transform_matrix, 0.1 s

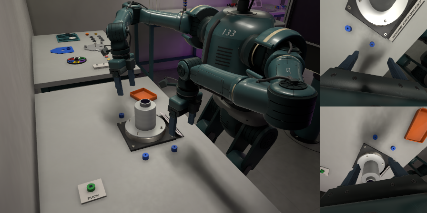R 435 -102 160, -8 10 -99, -73 -68 -1, 81. L 322 145 111, 3 -6 -100, -93 -36 0, 84. Base. Camera 676 739 593, -36 -78 -51, -91 40 2
right matrix: 0.677 -0.731 -0.083 0.435 -0.724 -0.682 0.099 -0.102 -0.129 -0.006 -0.992 0.160; gripper: 0.081
left matrix: 0.355 -0.934 0.026 0.322 -0.932 -0.356 -0.060 0.145 0.065 -0.003 -0.998 0.111; gripper: 0.084
base: 0.000 0.000 0.000

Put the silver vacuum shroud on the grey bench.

right matrix: 0.401 -0.915 -0.027 0.418 -0.913 -0.402 0.067 -0.063 -0.072 -0.002 -0.997 0.173; gripper: 0.104
left matrix: 0.063 -0.998 -0.003 0.320 -0.998 -0.063 -0.014 0.150 0.013 0.003 -1.000 0.126; gripper: 0.090
